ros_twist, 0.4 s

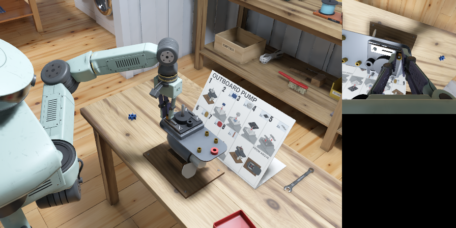R 674 95 261, 0 0 -100, -26 97 0, 12. Base. Camera 112 -639 1008, 48 61 -63, 79 -61 0

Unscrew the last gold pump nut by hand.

twist: {linear: {x: 0.001, y: 0.001, z: 0.000}, angular: {x: 0.00, y: 0.00, z: 2.19}}
gripper: {position: 0.008}
cmd_vel: {linear: {x: 0.000, y: 0.000}, angular: {z: 0.000}}
